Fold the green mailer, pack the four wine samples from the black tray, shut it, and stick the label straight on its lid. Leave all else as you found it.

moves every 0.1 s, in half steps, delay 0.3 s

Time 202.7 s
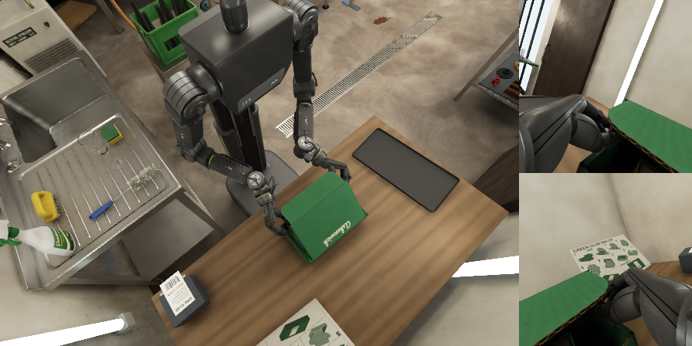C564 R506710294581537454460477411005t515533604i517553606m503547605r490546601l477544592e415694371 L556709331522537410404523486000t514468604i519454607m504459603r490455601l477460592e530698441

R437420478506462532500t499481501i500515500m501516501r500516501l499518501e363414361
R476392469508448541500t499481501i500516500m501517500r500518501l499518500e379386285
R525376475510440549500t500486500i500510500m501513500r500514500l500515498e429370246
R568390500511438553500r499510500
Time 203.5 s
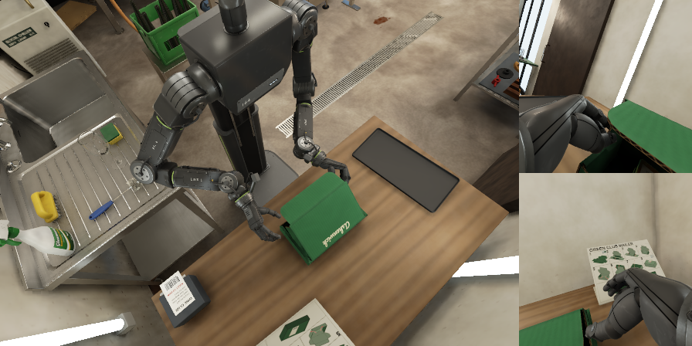C564 R502687294574566490506478403060t513503605i517576606m503576606r489575603l477575592e393670330 L555709330522537410404523486000t514469604i519455606m503459603r490455601l477460592e530698441

R638502584509444547500e679526433
R632508585509446545500e678502436
R616510579508452539500e658478439
R589510561506462532500e621466448
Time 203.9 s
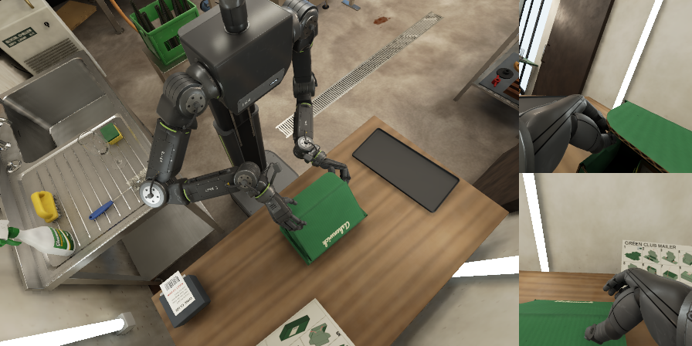C564 R518687303556582510534488407060t513503605i517576606m503576606r489576603l477578591e416674315 L555709330522537410404523486000t513470604i517456606m503460603r490455601l477461592e529698441

R555506538e576472467
hold
R511500510
hold
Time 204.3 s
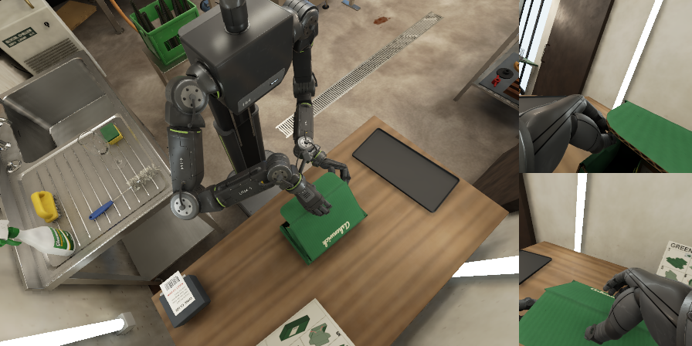C564 R535689315534591524557501418060t513503605i517576606m503576606r489576603l477578591e436670307 L556709330522537410404523486000t513470605i517456606m503460603r490455601l477461592e529698441

hold
hold
R497510505498500499500
R492522508497500497500 Lt497484494i499515494
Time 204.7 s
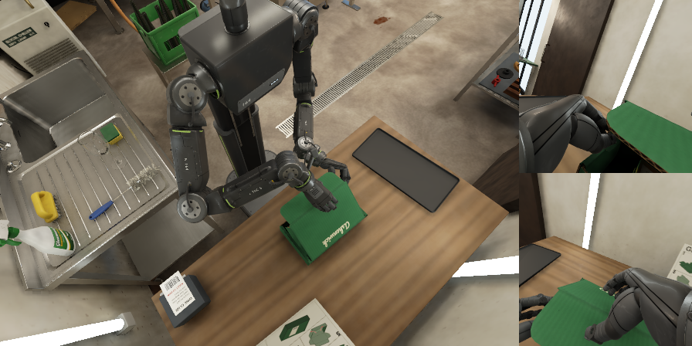C564 R537689316531591526560503420060t513503605i517576606m503576606r489576603l477578591e438669306 L556709330522537410404523486000t513470605i517456606m503460603r490455601l477461592e529698441

R486532512495500495500 L500502502t499495498i500505498
R484534512495502495500 L500502502t500501500i499500500m500499500r500499500
R488526509495502495500 L502502501i498499500m500498500r500498500l500498500
R492518508 L501500506t499501499i499497500m500497500r500497500l500497500
R495510505498500499500 L495496522i500495501m500497501r500497500l500496500
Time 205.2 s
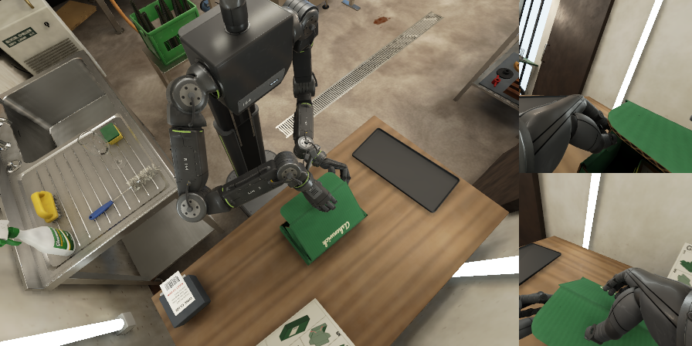C564 R536692317532591524560500420060t513503605i517576606m503576606r489576603l477578591e435671308 L556710330522537410404523487001t514471605i519456606m503460603r490455601l477461592e530698441

Rt499500500 L489490540502502500500i500494501m500498500l500498500
L493486557506510490500t499505500i499488499m500491501r500493501l499490500
L506484566512522481500t498511500i500484499m500488501r500491501l499483500
L532484562520540464500t499516499i500484499m500484501r500487501l499481500
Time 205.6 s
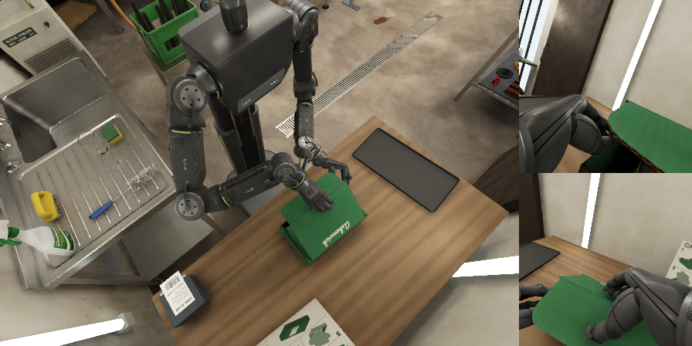C564 R535695318534591523559498419060t513503605i517576606m503576606r489576602l477578591e434672309 L556709331521537410404523487006t514475605i517455606m503457603r490452601l477457592e530697444

Rt499501500i500502500r500501500 L556486550527556452500t500517499i501483499m500483501r500485501l500481500
Rt500506500i500499500m500499500r500499500 L567490523533566442500t500516500i501483500m500482501r500481500l499483499e655424561
R500500502t500508500i500498500m500498500r500499500 L573492494537572440500t500513500i501485499m500481500r500485500l500486498
L570496464538572437500t500507500m500487500r500488499l501491498
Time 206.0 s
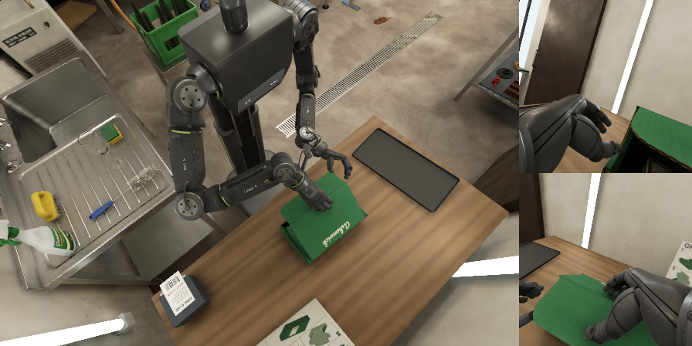C564 R534695318534591522559498419061t513503605i517576606m503576606r489577602l477578591e433672309 L558707342512543410408538506040t513490604i517435606m503439605r490437603l476436593e540692456

Rt500506500i500497500m500497500l500494501 L569498444538572437500t500502500i500496500
Rt500506500i500497500m500496500 L566498432538572437500l501497499
Rt500503500l500494500 L566498426538572437500m500499500l500498499
Rt500501500i501500500 L566498424538574437500
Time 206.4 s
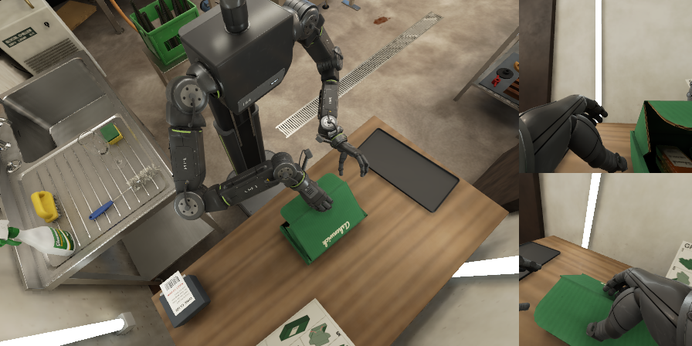C564 R535695318534591522559498419054t513508605i517574606m503575606r489577602l477577591e434672309 L567707340497556418430558542068t512502604i518421605m503422605r490421602l476422590e563681458

Rt499499500l500499500 L565498422538574435500
Rt499498500i500502500 L565496422538574435500
Rm500498500 L563496423538572435500e559408364
Rt500498500 L553500421538572435500
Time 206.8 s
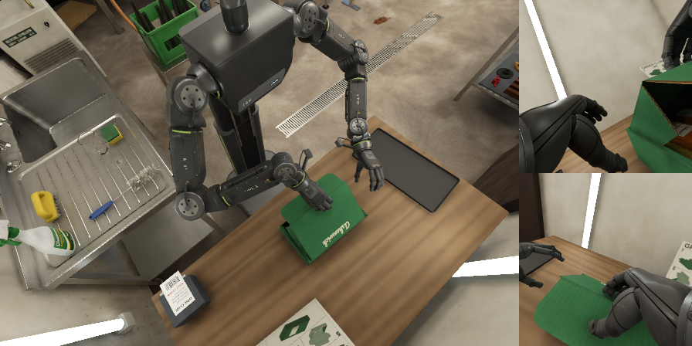C564 R535695318534591522559498419051t513510605i518572606m503574606r489577602l477570591e433672309 L578709327489576436481562576068t512501604i518420606m503420605r490420602l477421590e580668444

Rt500498500 L536506421540572435500
L511514419540572435500
L486520417540570437500
L458528412537566440500
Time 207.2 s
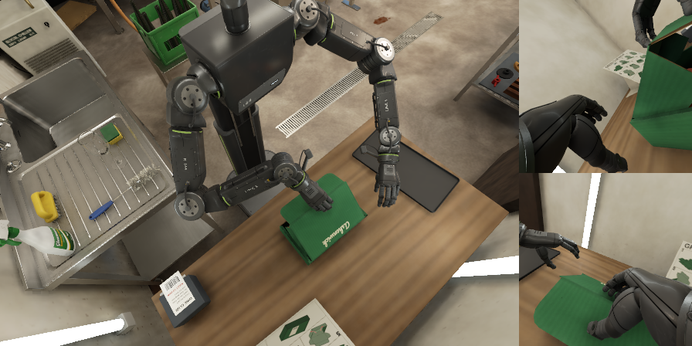C564 R535695318534591522559498419053t513508605i517574606m503574606r489577602l477571592e433672309 L586710315497589455533544584068t512501604i518421606m503420605r490420602l477421590e587656423

R499502502498500499500t500499500i500501500 L432538409532560447500
R497506503489500490500t500498500m500499500l500502500 L412544419523542461500
R497514503477500483500t500496500i500502500m500501500l500505500 L402546436513524476500
R497520503467500475500t500496500m500502500l500506499 L413538466
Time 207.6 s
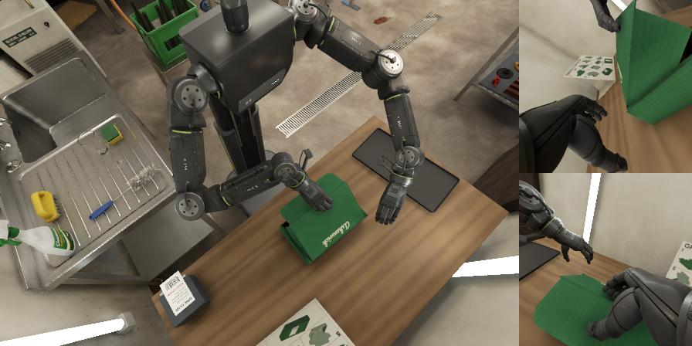C564 R535695318534591522559498419054t513508605i517574606m503574606r489577602l477571592e433672309 L584714304511595469568515572068t512501604i518421606m503420605r490420602l477421590e580650397

R500526502460500471500t499497500i500500499r500499500l501502500 L435528493
R504530499457500467500l500501500
R507532496457500467500t499504500i500501500m500498500r500497500l500499500e468530539 L484508510
R508530492459500469500t499515500i500497501m500496500r500497500
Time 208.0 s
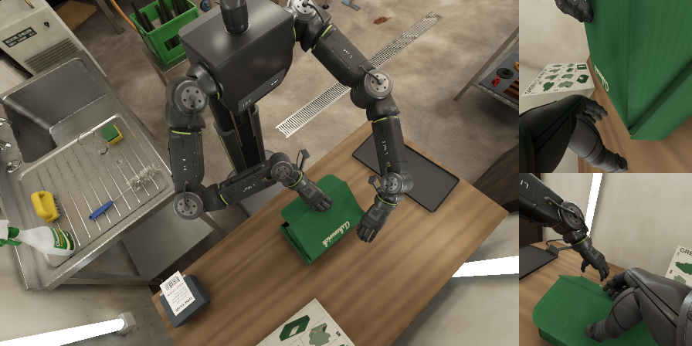C564 R535697317542590512558484420059t514504605i517576606m503575606r489577602l477576591e429675312 L571721294520595475579500562068t512501604i518421606m503420605r490420602l477421590e571651386

R510528489462500472500t500517499i500495501m500495499r500496500l500498500
R511522487468500477500r500497500
R511518487473500482500t499503500i500501500m500500499r500499500l499501499 L499498502
R508512490483500488500t498500500r500498500l499504499
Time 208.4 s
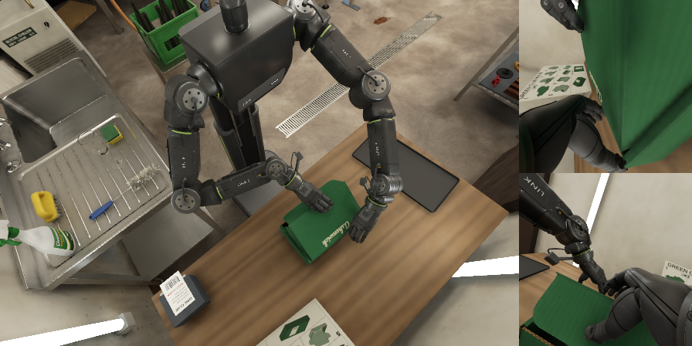C564 R536701316556583493553458427053t514508605i517574606m504573606r490574602l478572592e425680318 L568722295521594474578500562068t512501604i518421606m503420605r490420602l477421590e571651387

R504508493490500492500m500501500r500499500l499505499
R503504495495500495500
Rr500499500 Li501499499
Rt498502500
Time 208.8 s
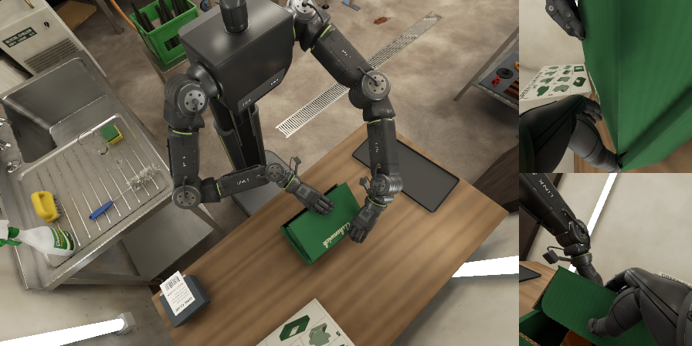C564 R538704314563576483549444433049t514511605i517573606m504572605r490572602l478572593e424682322 L568722295520594474578500562068t512501604i517421606m503420605r490420602l477421590e571651387

hold
hold
R499518502488502493500r500499500 Li501499500
R496534509480502484500
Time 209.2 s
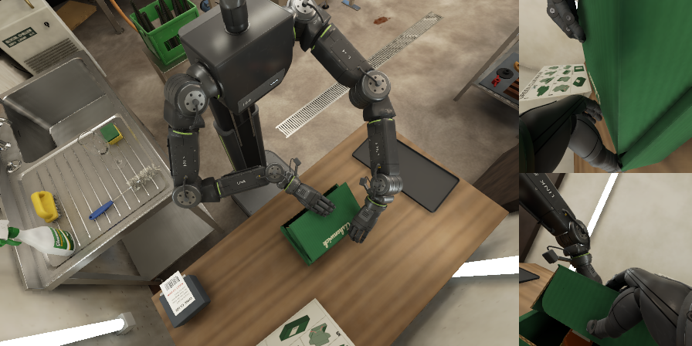C564 R538704314564575482548442434051t514510605i517573606m504572605r490571602l477575592e424682322 L568722295520594474578500562068t512501604i517420605m503420605r490420602l477421590e571651387

R493542512477502483500
R491536515483500488500r500499500
R489526515498500499500t499501500r500499500
R490516517513500509500t499497500i500501499m500502500r500501500l500501500 Li501500501
R488510517525502519500t499495500r500502500
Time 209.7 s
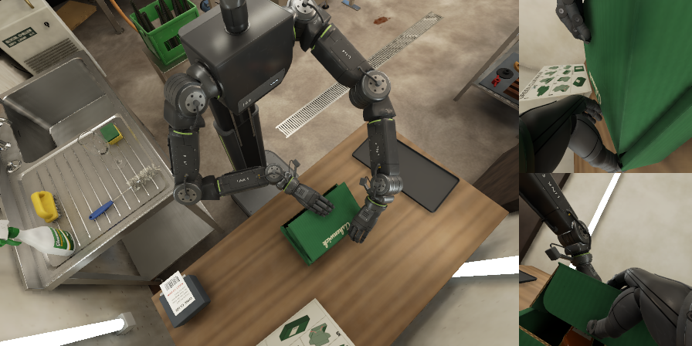C564 R537708315569568475544434439051t514510605i517573606m504572605r490572602l477575592e422686328 L568722295520594474578500562068t512501604i518420605m503420605r490420602l477421590e571651387

R486508520533500525500t499495500i500502500m500502501r500502500l500502499e504484472
R485508522538500530500t499496500i500503500m500502501r500501500l500503499e507480463
R485514522541498531500t499497500
R487524522541500531500l499503499 Li500501500
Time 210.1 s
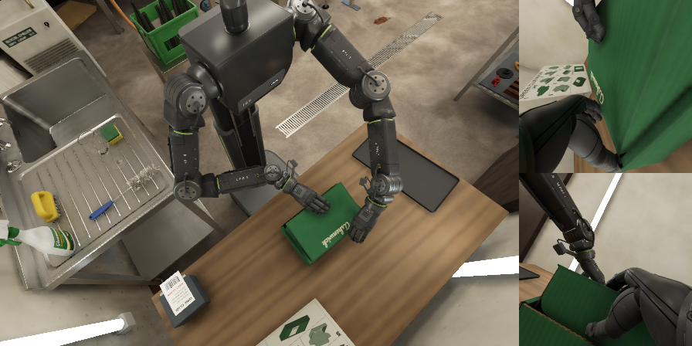C564 R536711317565573479546440435059t514504605i518574605m504576605r490577602l477576591e422685328 L568722295520595474578500562069t512501604i518419606m503420605r490420602l477421590e571651387

R488532519535500526500 L499498504500500500500
R491532515528500520500m500497500r500495501
R494524510517500512500m500496499
R497514505r500494501
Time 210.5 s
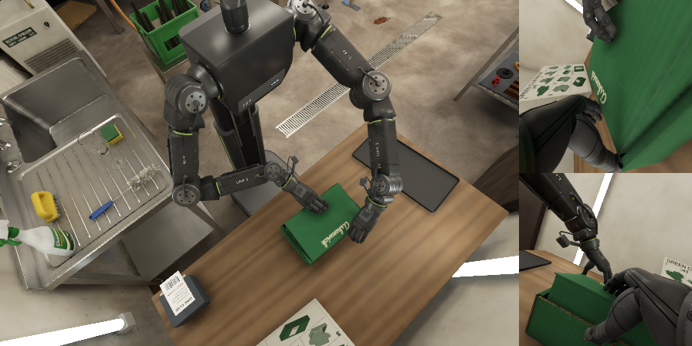C564 R533714321552586498555465424065t513501605i518577605m504580606r490581602l477579590e423683323 L568722295520595474578500562068t512501604i518420606m503420605r490420602l477421590e572651387

R499508502t500501500m500499500
Rr499493501 Li500501499
Rm500501500r499492501
hold
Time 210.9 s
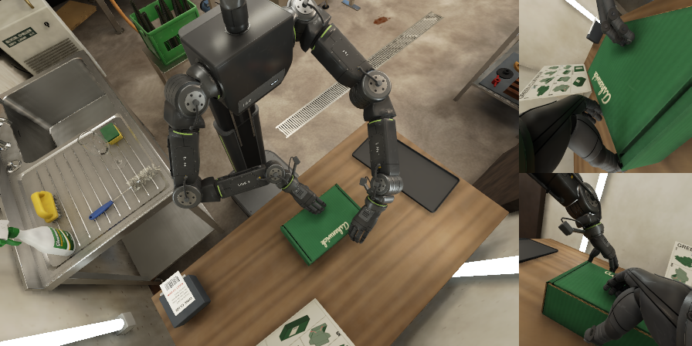C564 R532717322547588504556474422063t513501605i518577605m504576605r490581602l477579590e424682322 L568722295520595474578500562068t512501604i518420606m503420605r490420602l477421590e572651387

Rr499491500
Li500499500
R499498502r499491500 L500490502502500500500r500501500
R499490502 L519456502509502504500i501499501
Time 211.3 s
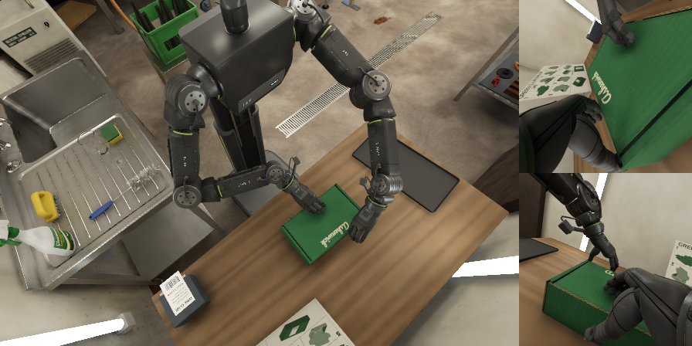C564 R532718322547588504556474422063t513502605i518577605m504577605r490578602l477579590e424682322 L568722295520595475578500562068t512501604i517421605m503420605r490420602l477421590e572651387

R499480502 L536424504515502509500
R500480502e500512518 L538424503515502509500i500501500
R502484501r500502500e496532550 L524450504
Rr500506500e493548582
R499496502500500500500e496554600
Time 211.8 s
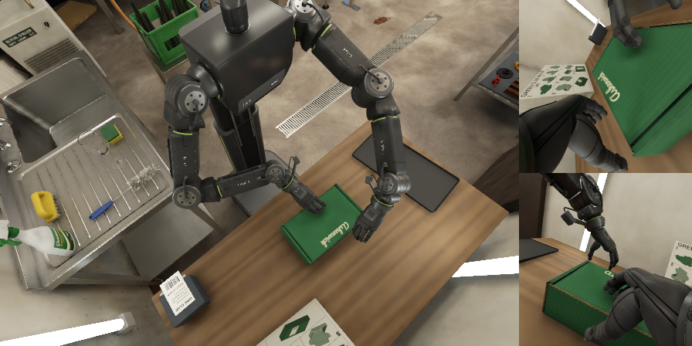C564 R532715322547588505556474422063t513502605i518577605m504577605r489571602l477579590e424682322 L572713295517597481579499561068t512501604i518421605m503420605r490420602l477421590e573647385

Rm500499500r500499500l500499500e500552609
R484480496494502499500t500506500i500494500m500494500r500492500l500494502e492536593 L494476518505500505500
R462448487485504498500t500511500i500488500m500488500r500488500l500490501e474516560 L486446545515502511500
R430438474478506495500t500511500i500488500m500488500r500488500l500486501e436490526 L466424572522504515500
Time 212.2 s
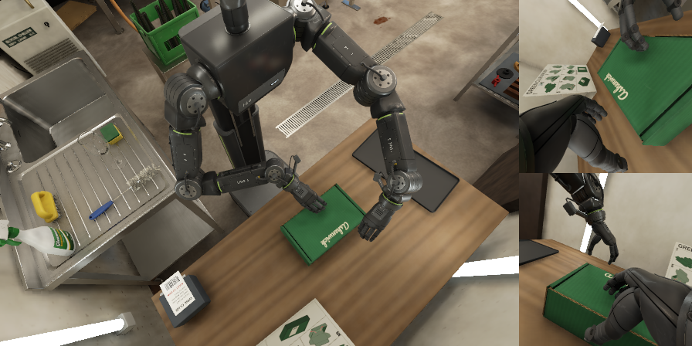C564 R532715322547588505557475422063t513502605i518577605m504577605r489576602l477579590e423690335 L573712295516597482579498561068t512501604i518421605m503420605r490420602l477421590e573645385

R396450464476508494500t500511500i500488500m500488500r500489500l500488500e399466508 L445422594527504516500
R373470453475508492500t500510500i500495500m500495500r500495500l500496500e371446505 L439438587524504515500
R360486448475508492500t500504500i500495500m500495500r500497500l500496500e358430510 L452462563
R355492445473508492500t500503500i500497500m500496500e360418518
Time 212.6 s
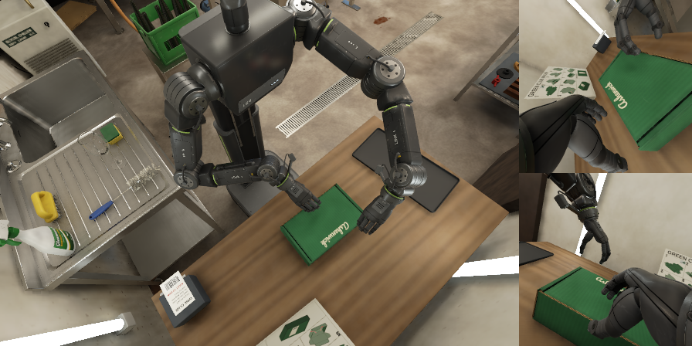C564 R522707317549587495554465423034t513515605i518562605m504562605r489560602l477563592e415690343 L568702306509599492580497560068t512501604i518421605m503420605r490420602l477421590e580639391

R355494447474506494500t500502499m500499500e368412532 L487494514505500503500
R355494447474506494500t501511497i500493498m500497499e380410550
R357494447474506494500t500503500i500498500m500499500e399420574
R357496447474506494500t500508498i500496499m500497499
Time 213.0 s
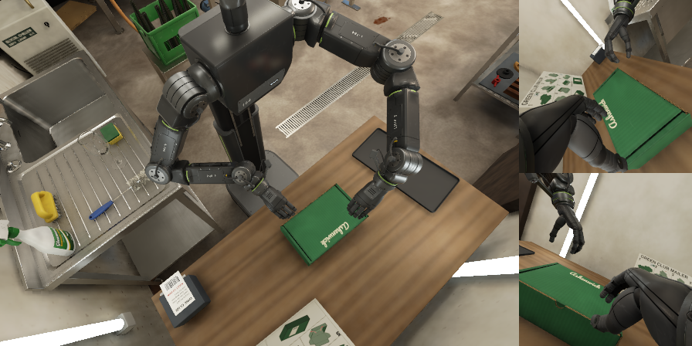C564 R502706309551584483549455426027t513519604i517558605m504558605r489559602l477560592e393679346 L563698311506600497581497559068t512501604i518421605m503420605r490420602l477421590e584635396

R355498447474506494500t499496502i500503501m500501501
R353498447476506494500t500496501m500501501
R351498446476508496500t500495501
R351500446476508496500
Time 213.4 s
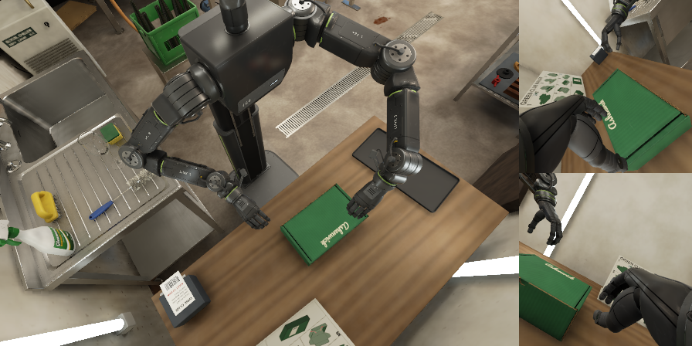C564 R481704300554579470545443431017t513526603i517555605m504557605r489559602l477560592e379668359 L563698311506600498581497559068t512501604i518421605m503420605r490420602l477421590e584635396

R349500446476508496500
R349500448476508494500
R351498448476508494500
R353498447476508494500e551544531
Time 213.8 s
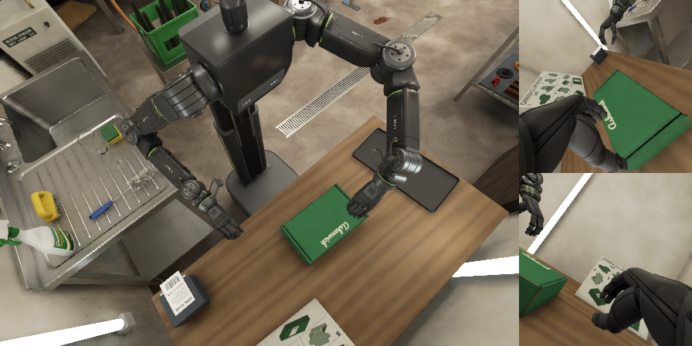C564 R458704291555573459542434438024t513521604i517557605m504558606r489559602l477560592e380668379 L563698311506600498581497559068t512501604i518421605m503420605r490420602l477421590e584635396

R353500446474508494500e544544504
R355502445474508494500
R355504445475508492500
R357508445475508492500
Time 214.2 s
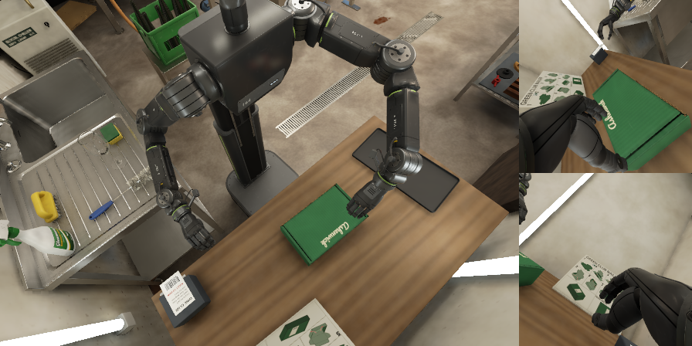C564 R432703281555564446537424447024t513521604i517557605m504558606r489559602l477560592e387674386 L563698311506600498581497559068t512501604i518421605m503420605r490420602l477421590e584635396

R357510445475508492500
R365510447476508494500
R377510452480508495500
R409508465484506496500
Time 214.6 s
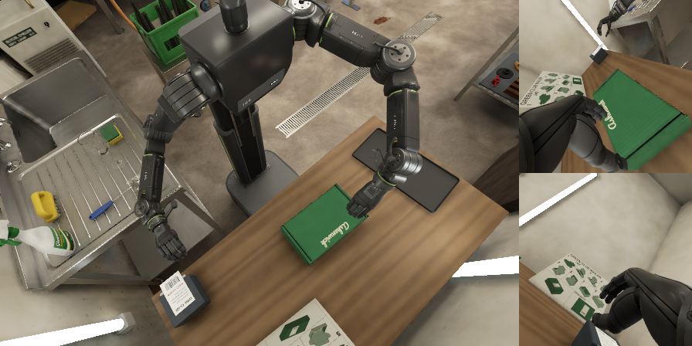C564 R412704274555555438533417455024t513521604i517557605m504558606r489559602l477560592e390678379 L563698311506600498581497559068t512501604i518421605m503420605r490420602l477421590e584635396

R445504478 L501498504
hold
hold
hold
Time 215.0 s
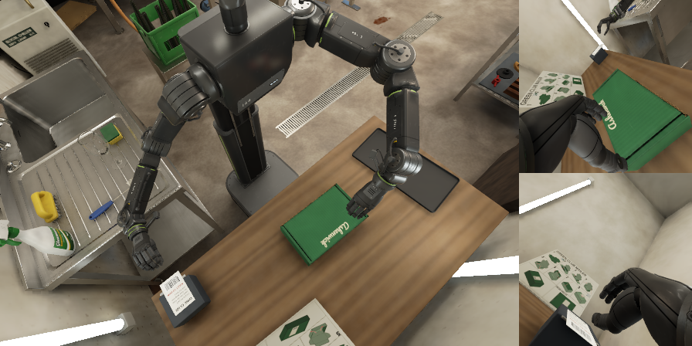C564 R396706267555548431530412463024t513521604i517557605m504558606r489559602l477560592e390679368 L563698311506600498581496559068t512501604i518421605m503420605r490420602l477421590e584635396

hold
hold
hold
hold
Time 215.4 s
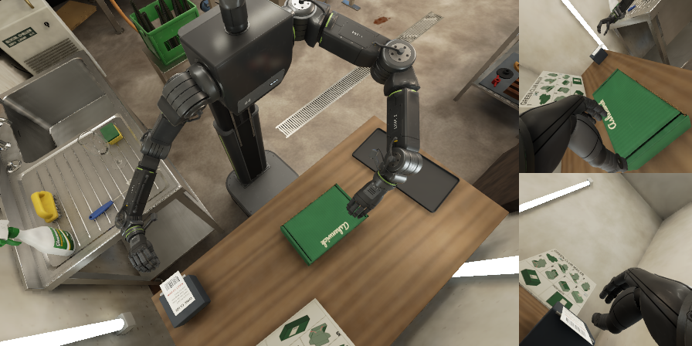C564 R395706267554547431529412463024t513521604i517557605m504558606r489559602l477560592e390679367 L563698311506600498581496559068t512501604i518421605m503420605r490420602l477421590e584635396

L501498504
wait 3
R508524490
R515548478
R521568468
R526570463t500503500i500497500m500496500r500497500l500497500
R529554460t500505500i500494500m500494500r500495500l500495500
R533532459m500494500r500495500l500495500
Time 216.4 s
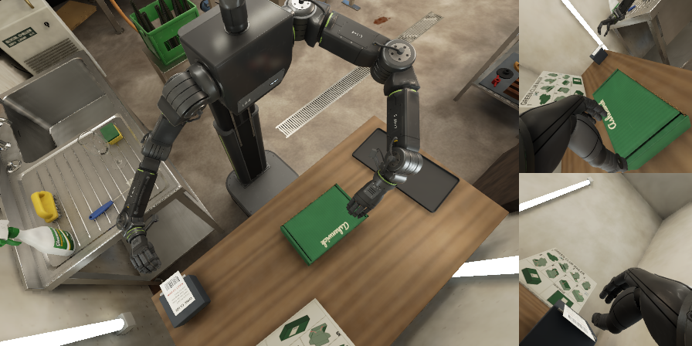C564 R396710265555547431529412463024t513521604i517557605m504558606r489559602l477560592e392681362 L563698312506600498581497559068t512501604i518421605m503420605r490420602l477421590e584635396

R529514466t500504500i500494500m500494500r500495500l500495500
R522504474t500504500i500494500m500494500r500495500l500494500
R513500486t500504500i500494499m500494499r500495500l500495500
Rt500504500i500494499m500494499r500495500l500494500
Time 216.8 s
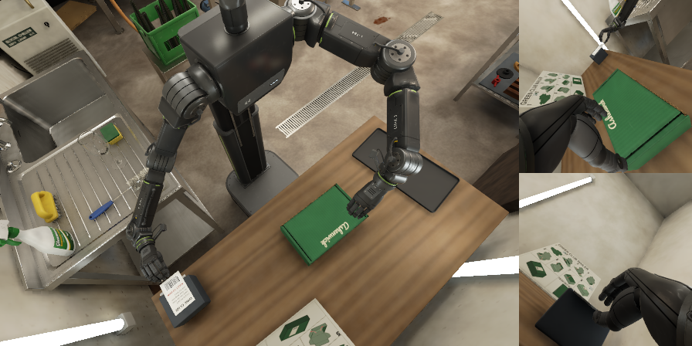C564 R401718257555547431529412463013t513526604i517551606m504551606r489553602l477555592e396683352 L563698311506600498581496559068t512501604i518421605m503420605r490420602l477421590e584635396

Rt500504500i500495500m500495500r500494500l500494500
Rt500504500i500496500m500496500r500494500l500494500
R500498502t500505500i500501500m500501500
Rt500503499i500498499m500499499r501495500l500496500
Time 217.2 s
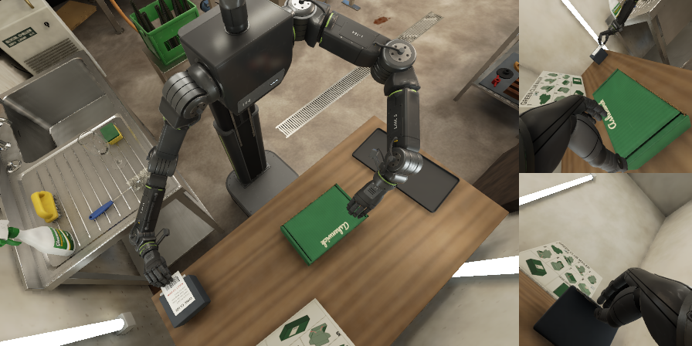C564 R403719255554547431529412463002t513530605i518545605m504544605r489547602l477547592e397683351 L563698312506600498581496559068t512501604i518421605m503420605r490420602l477421590e584635396

Rt500507497i500496498m500497498r501495500l500496500
Rt501510496i499492498m500495498r501497499
Rt501513495r500497498
Rr500497498
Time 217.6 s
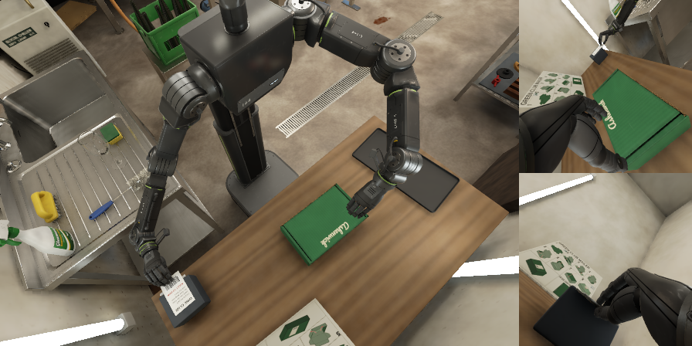C564 R403719255554547431529412463001t513531605i518544605m504545606r489542603l476542592e397683351 L563698312506600498581497559068t512501604i518421605m503420605r490420602l477421590e584635396

Rt501512496i500494497
hold
hold
Re491494498
